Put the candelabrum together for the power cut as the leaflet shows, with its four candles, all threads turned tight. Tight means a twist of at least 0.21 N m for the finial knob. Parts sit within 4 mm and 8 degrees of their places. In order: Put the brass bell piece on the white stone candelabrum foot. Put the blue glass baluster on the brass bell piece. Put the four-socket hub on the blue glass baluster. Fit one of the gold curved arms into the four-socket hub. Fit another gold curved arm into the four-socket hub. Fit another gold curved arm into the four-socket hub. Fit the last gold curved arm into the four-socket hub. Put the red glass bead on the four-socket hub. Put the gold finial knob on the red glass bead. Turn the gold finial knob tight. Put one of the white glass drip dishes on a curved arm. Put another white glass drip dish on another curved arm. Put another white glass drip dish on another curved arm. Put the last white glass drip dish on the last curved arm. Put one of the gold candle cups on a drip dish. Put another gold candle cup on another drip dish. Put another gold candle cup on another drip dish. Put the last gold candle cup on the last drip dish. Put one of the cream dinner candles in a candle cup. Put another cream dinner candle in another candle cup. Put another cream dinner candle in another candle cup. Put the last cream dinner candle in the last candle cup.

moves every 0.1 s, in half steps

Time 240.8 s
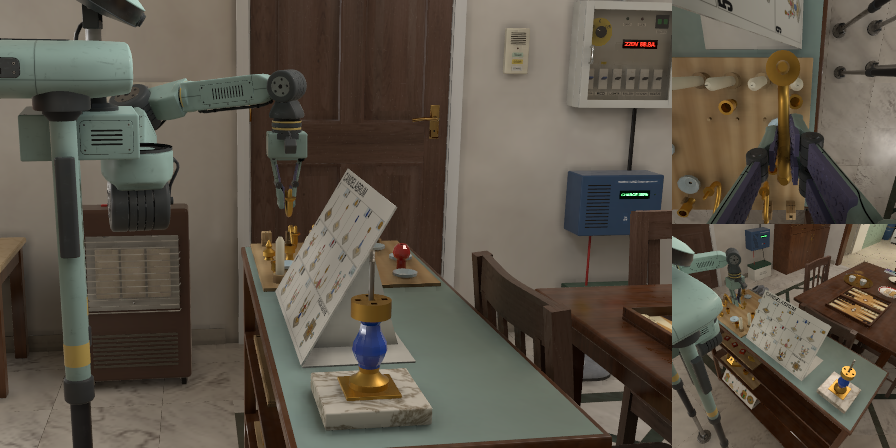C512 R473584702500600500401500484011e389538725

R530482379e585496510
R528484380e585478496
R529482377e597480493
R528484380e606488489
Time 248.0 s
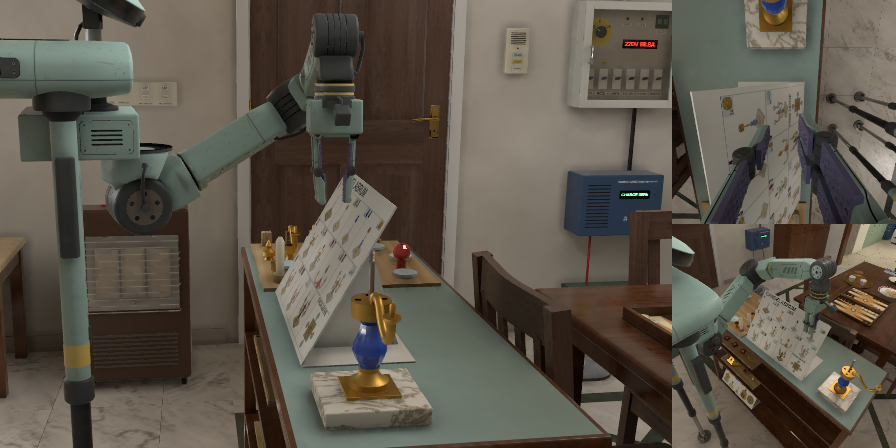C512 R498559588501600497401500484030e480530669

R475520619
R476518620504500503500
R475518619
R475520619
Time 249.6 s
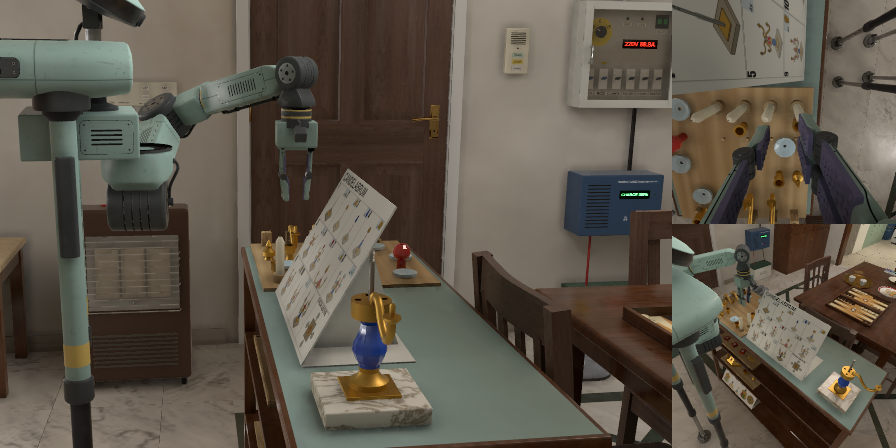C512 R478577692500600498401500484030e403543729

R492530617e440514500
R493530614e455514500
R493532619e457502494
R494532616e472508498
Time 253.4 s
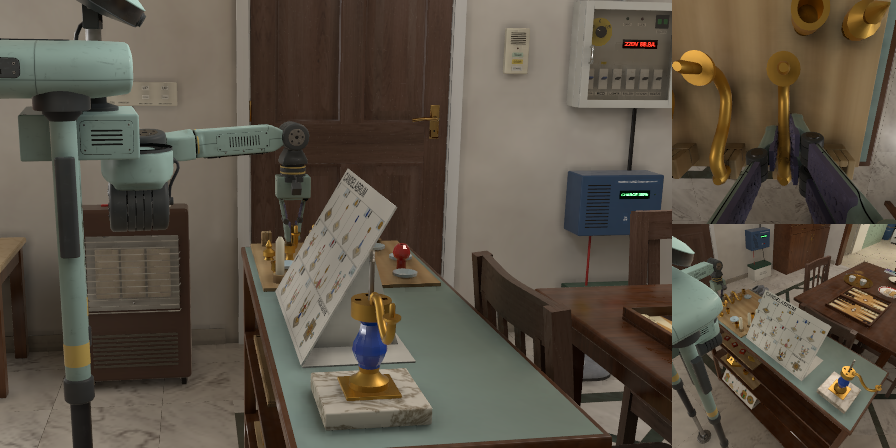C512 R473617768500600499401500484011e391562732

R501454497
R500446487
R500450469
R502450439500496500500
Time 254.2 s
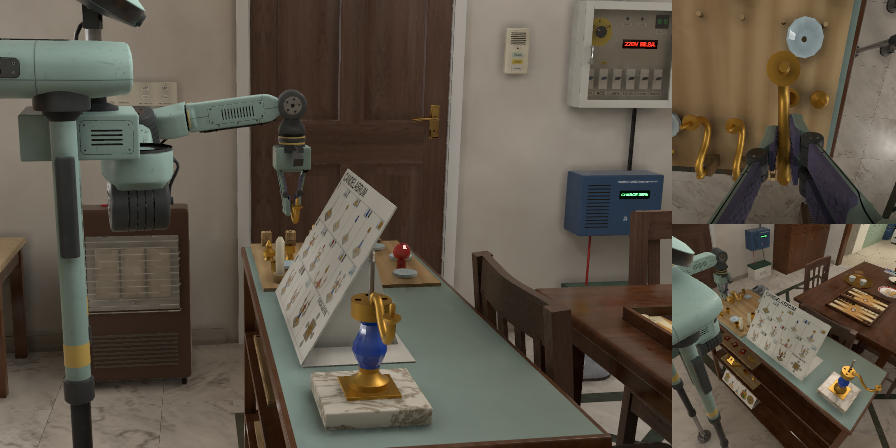C512 R474595744500600501403501475011e386549728

R503448387496482500500
R503450387496480500500
R505454391498478501500
R507454386498476501500e520476495
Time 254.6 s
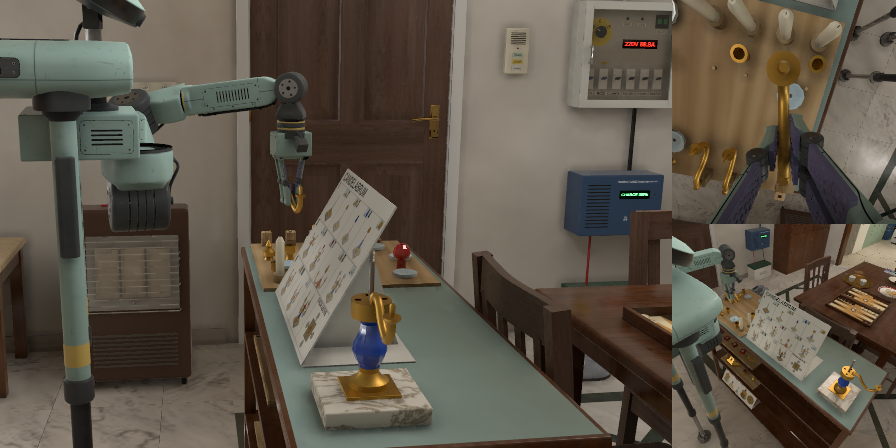C512 R475584720500600501408500461011e386540725

R508454385497476499500e537498507
R509456387497476499500e544496508
R511460386496474500500e556494506
R516464383496472500500e570488502
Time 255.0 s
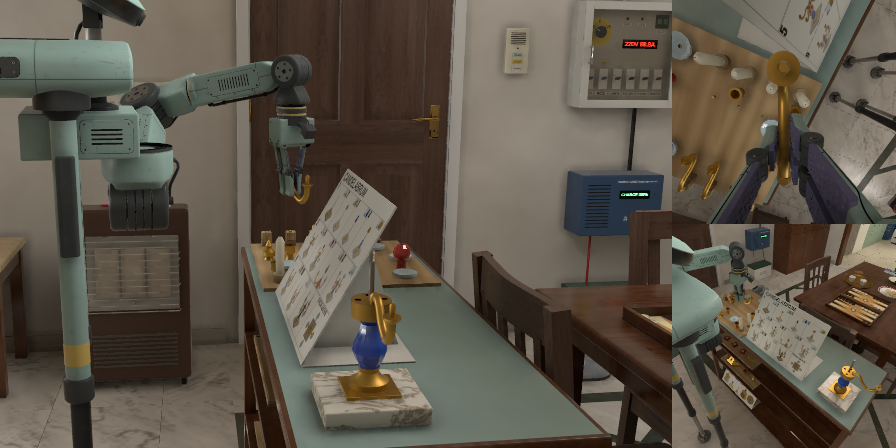C512 R476576697501600500415501447011e395538726

R521468388498474501500e576480496
R525468381498472501500e590478492
R525470383497472499500e586468480
R526472385497472499500e590470474
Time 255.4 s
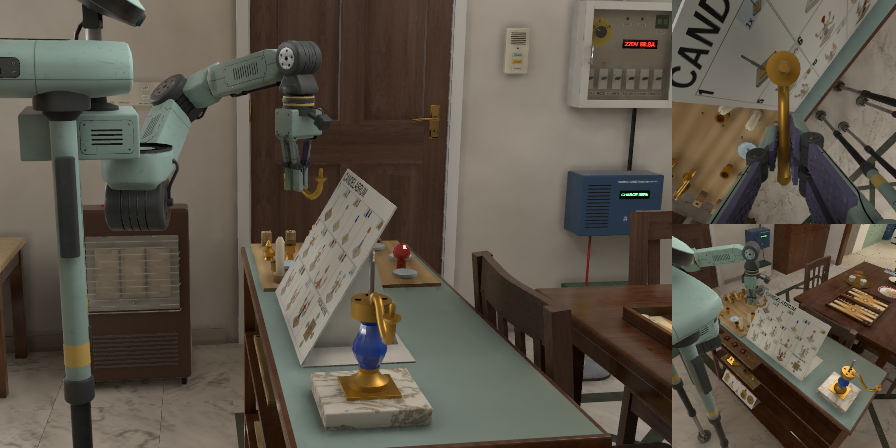C512 R481568669501600500430501429011e413532723

R526472385497470499500e606484471
R525472383497470499500e614492465
R523472382497470499500e611490455
R520474381499472498500e617496443
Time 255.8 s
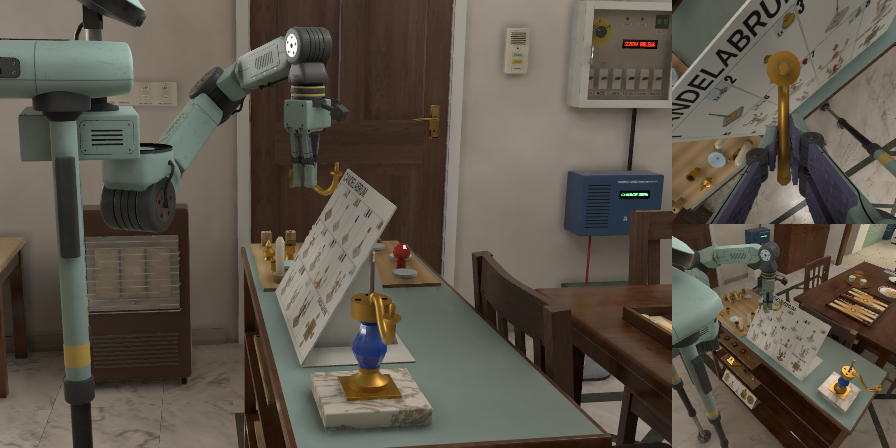C512 R487562643501600500448500415011e437528714

R519476384499472498500e611498435
R516478383497472499500e601494424
R515478379497472499500e591490413
R514478382499472498500e586494407
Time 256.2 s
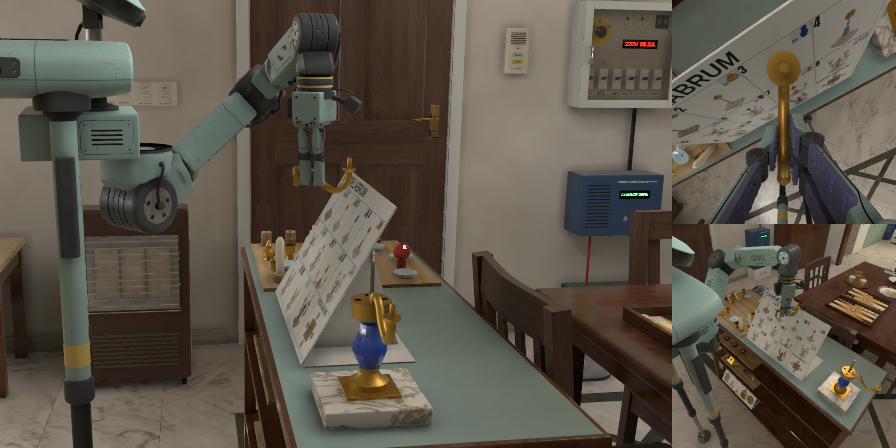C512 R490557621501600500464500407011e460526697

R515480384499474498500e581502401
R519484384499474498500e569500395
R523486382499474498500e557500388
R529490381498476496500e541494389
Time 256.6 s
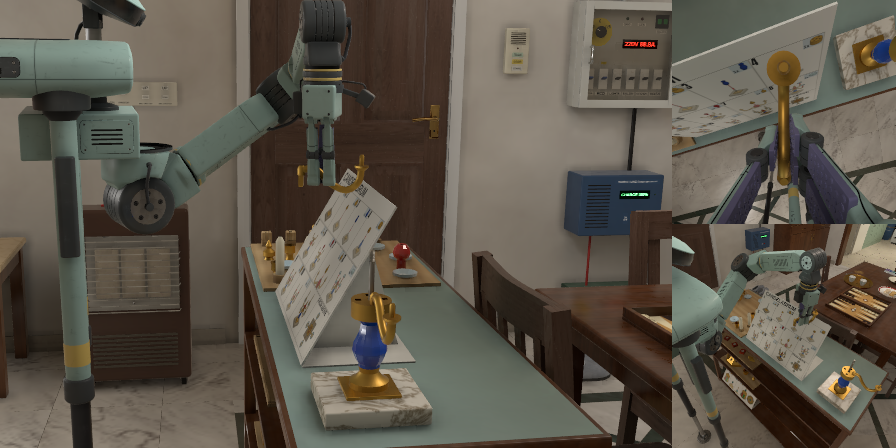C512 R494553592501600501487501401011e475525673

R539498388498478496500e540508390
R552508392496478497500e536518391
R566524403497480499500
R574536415499482498500
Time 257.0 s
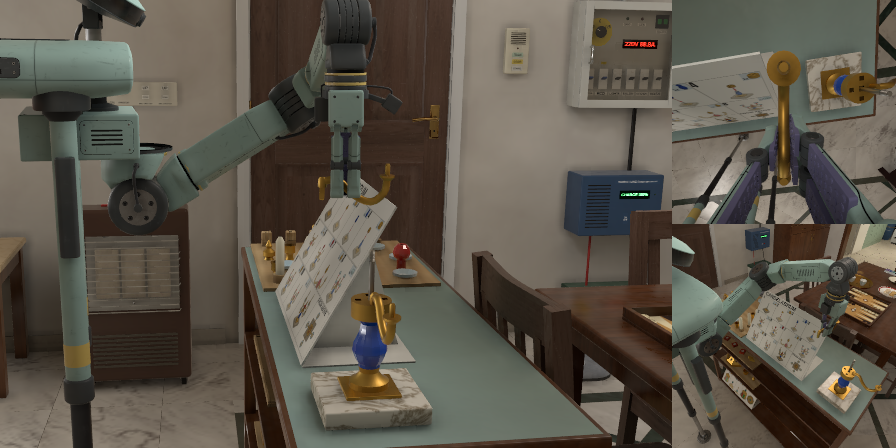C512 R505554568501600501503500400011e482528649

R579548419498484496500
R572558423498486496500
R562566421498488496500
R550570420498492496500
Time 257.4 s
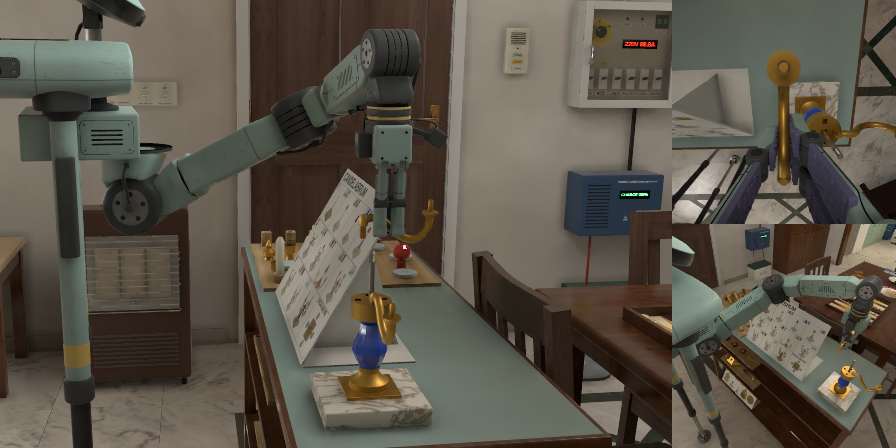C512 R518564553501600501513501401011e485534628

R541572424498496496500
R527562445499498498500
R516544468
R509524487
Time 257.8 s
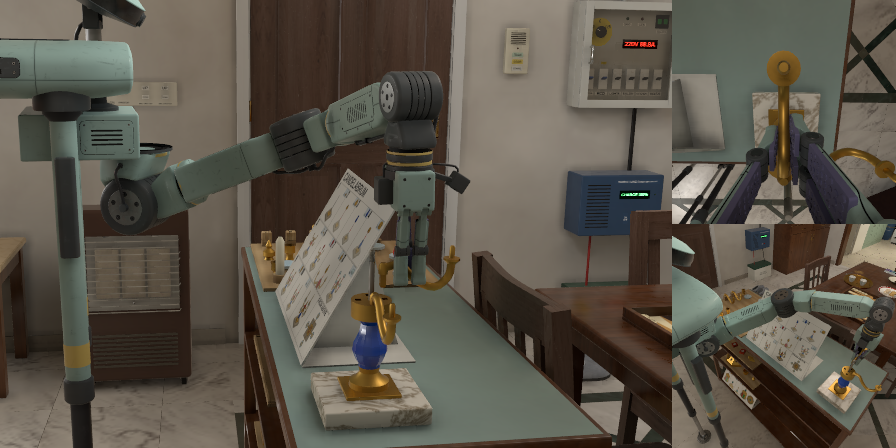C512 R525579537502600501516501401011e484542615

hold
hold
R501500502
hold
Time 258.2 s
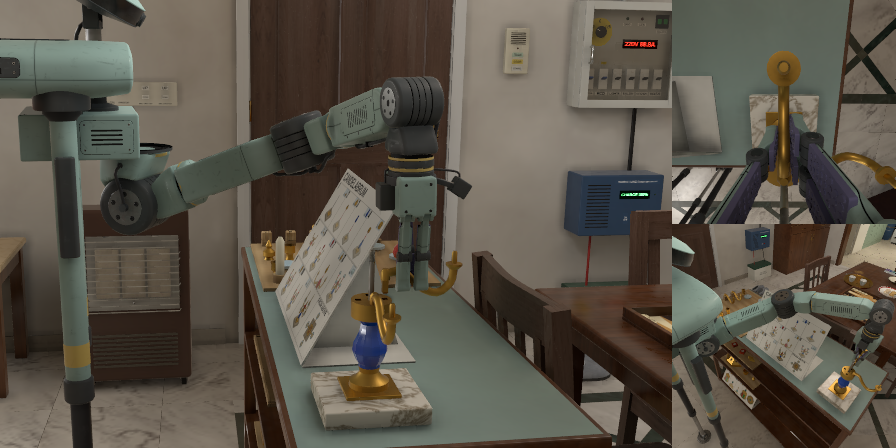C512 R525580537503600500516500401011e484542615

R500504500
R499508503499498498500
R499510503
R500508500
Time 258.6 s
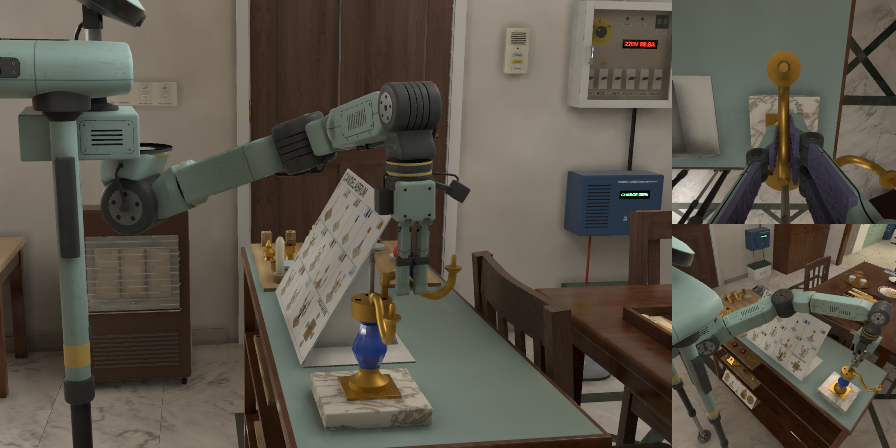C512 R525582537503600500517499401011e485543616

R500508500
R500510500
R500508500500502500500
R502508499
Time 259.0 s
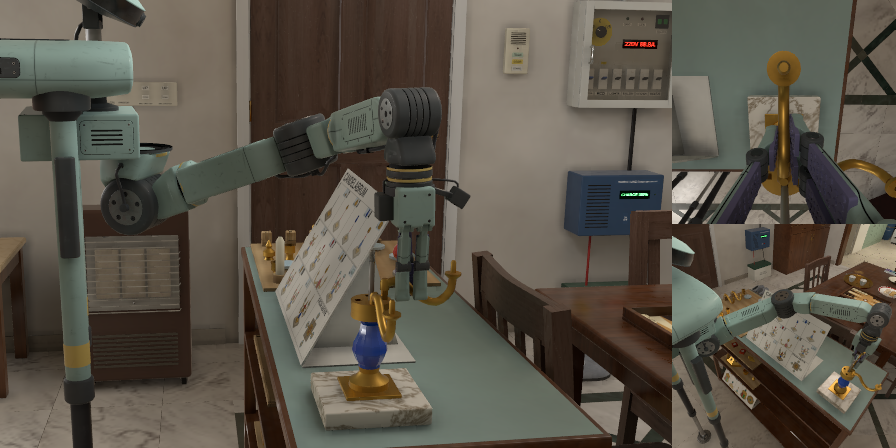C512 R525584537503600500516499401011e486544617

R500508500
R500510500
R500510500
R500508500
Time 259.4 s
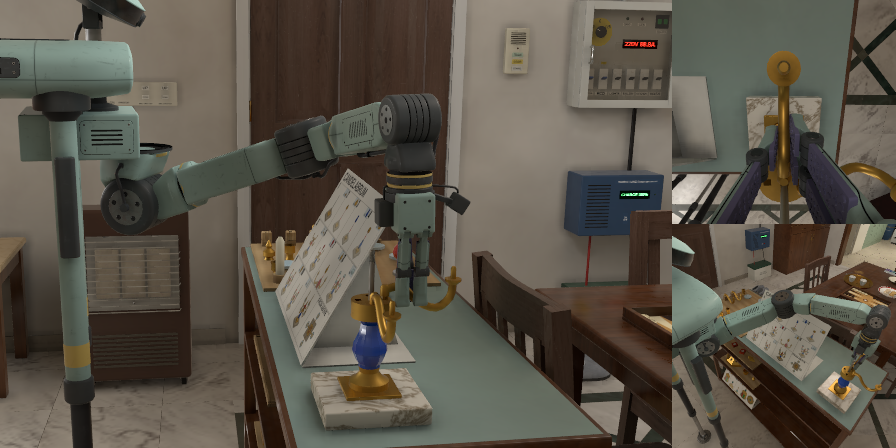C512 R525586537503600500516499401011e486544617

R500508500500502500500
R500508500
hold
R500502500
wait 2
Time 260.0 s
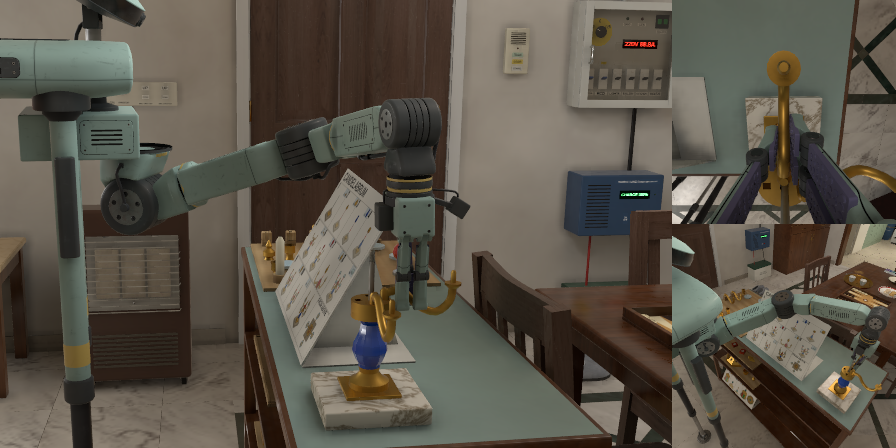C512 R525588537503600500515499401011e487545617

R500502500500500500519
hold
hold
hold
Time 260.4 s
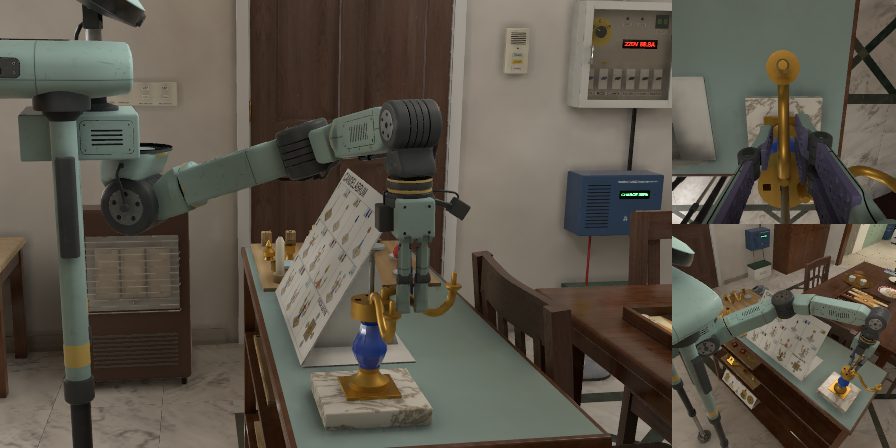C512 R525588537503600500516499401023e487545618

hold
hold
R500486500
R500462500
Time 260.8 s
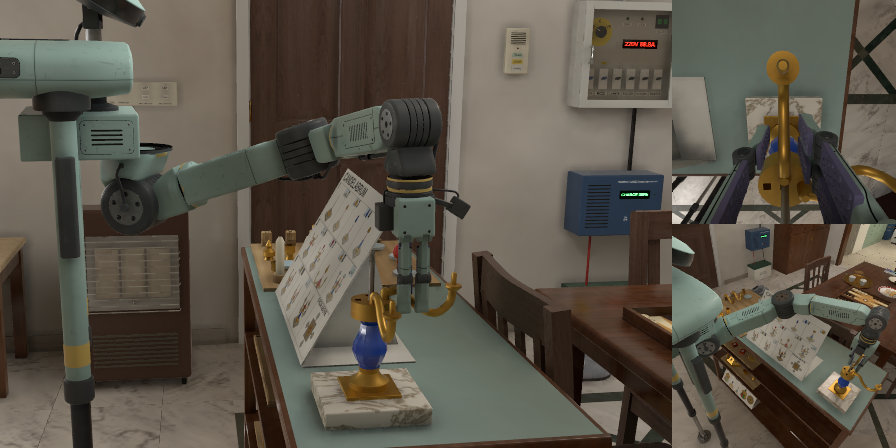C512 R526587537503600500515499401030e486545617

R496444506
R493442517
R483442539500502500500
R472440565500508500500
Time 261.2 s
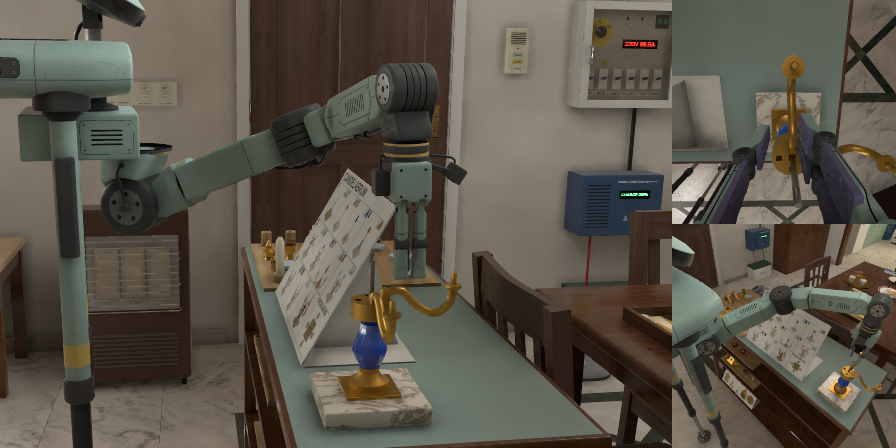C512 R524574541503600500515499401030e485539620

R461438585500512500500
R456440597501514502500
R455448600501516502500e497476599
R454456602501518502500
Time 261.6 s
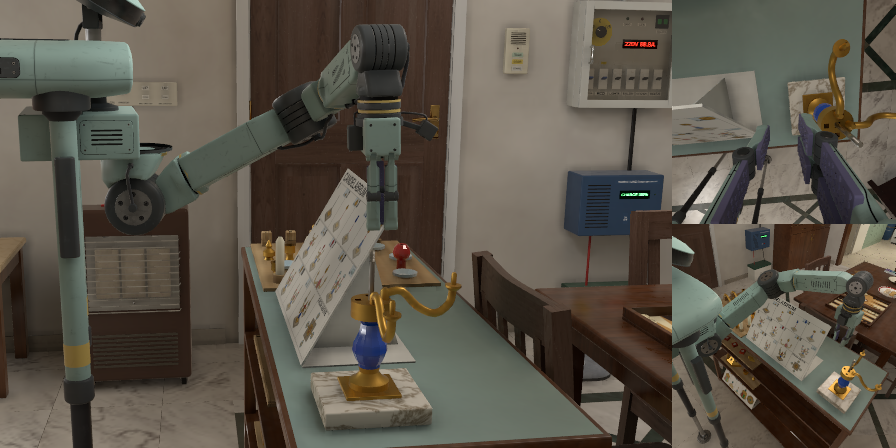C512 R514562561504600499504499400030e484531642

R451466610502520504500
R450478611502522504500
R452494612502524504500
R456506615504524503500e480524610
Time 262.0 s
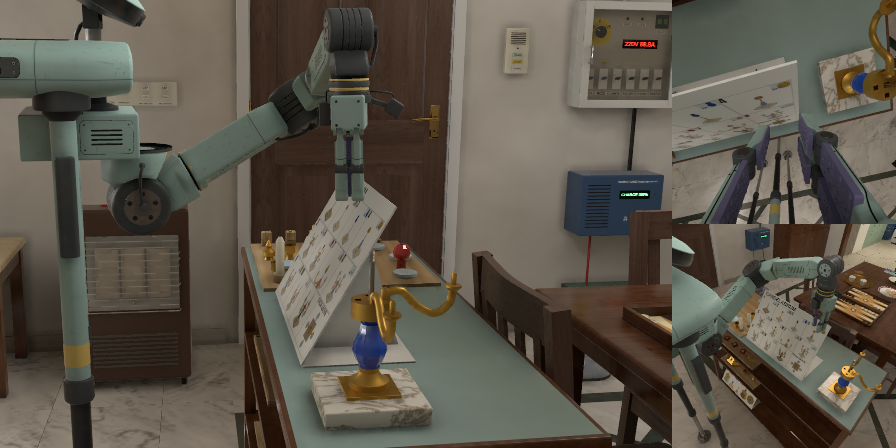C512 R504556585503600498488499401030e480530667

R459514618504526503500e478536606
R462516619502526504500e469540606
R466516617502528504500e448522608
R468516622501530502500e428512608
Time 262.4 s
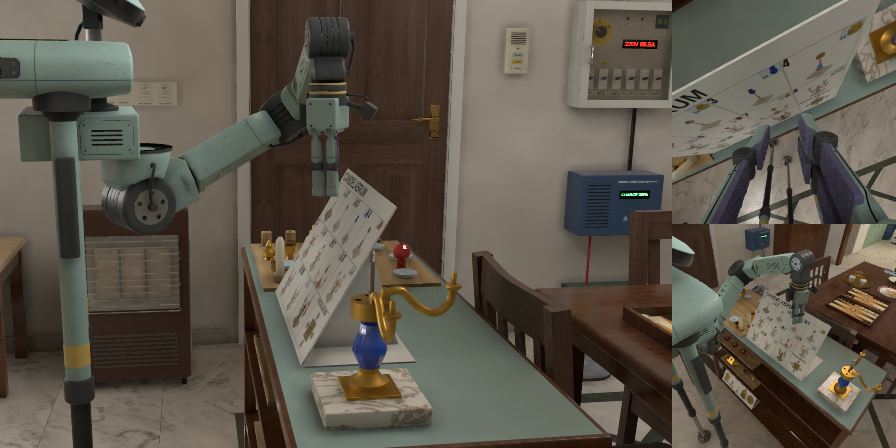C512 R496560611503600499468499405030e473537691

R470514621501530502500e417508603
R475514621502530504500e408506594
R475514623502530504500e395504587
R476516620501530502500e387504575
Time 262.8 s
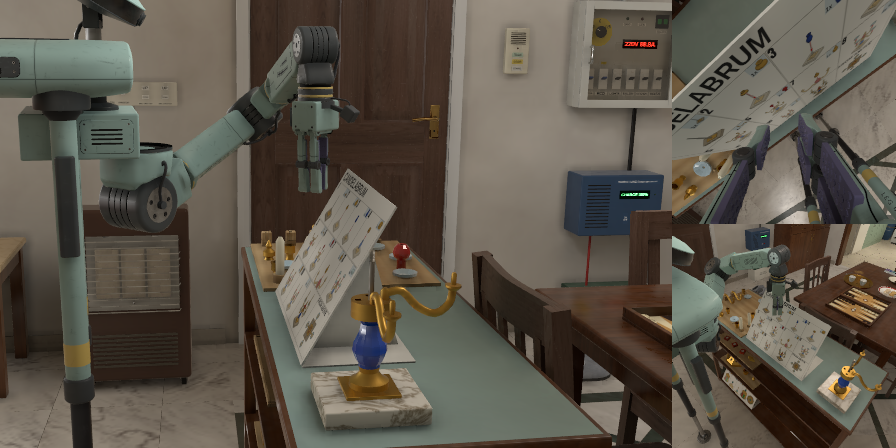C512 R490563637502600498448499415030e452539712

R479518621503532501500e380502565
R481520621503530501500e385504552
R482522618501530502500e389508541
R484524619501530502500e387500528
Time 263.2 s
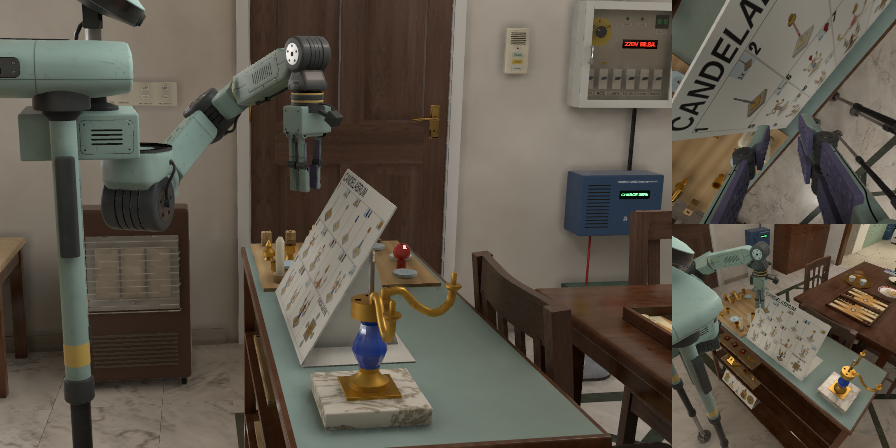C512 R485567664501600498429499429030e426541725

R489524619503528501500e396496515
R492526622503528501500e415510512
R497528622502528499500e429516510
R503530616502528499500e444506503
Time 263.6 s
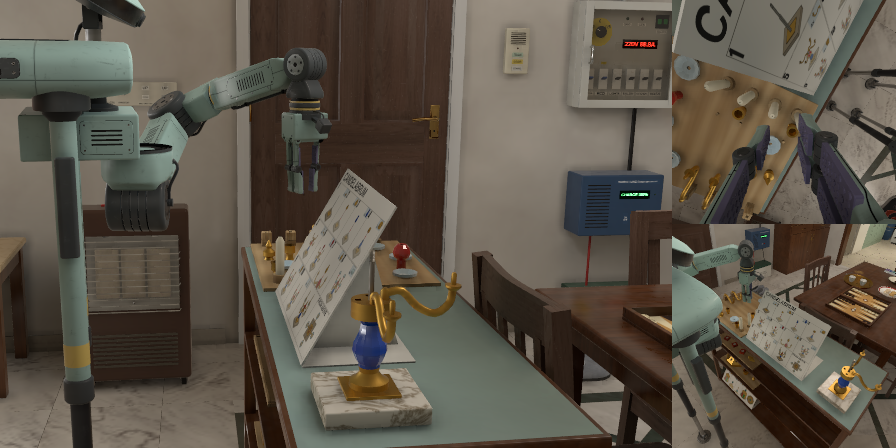C512 R483573691500600498416499446030e406543728

R507532619503526501500e456506501
R510534617503524501500e474518506
R513538618502524499500e479510503
R511538619502524499500e486510503
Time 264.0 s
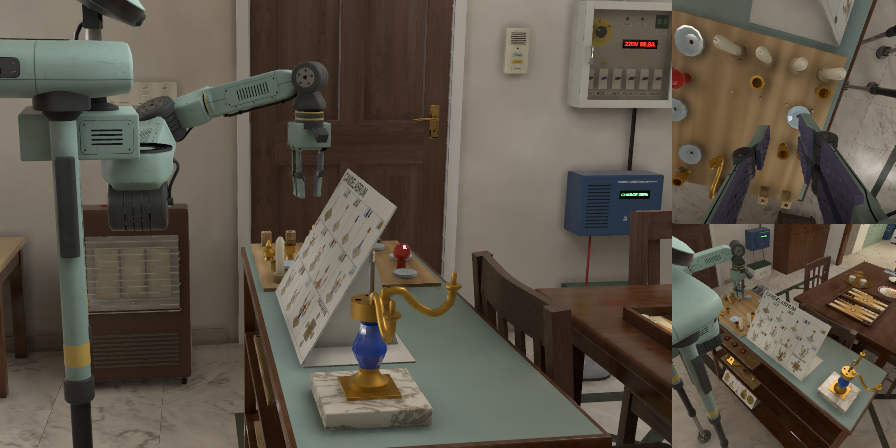C512 R485580716500600498407499463030e399545729

R511538619504522498500
R510540617504518498500e503520507
R510542617502516499500e508506503
R511540615502514499500e517508503
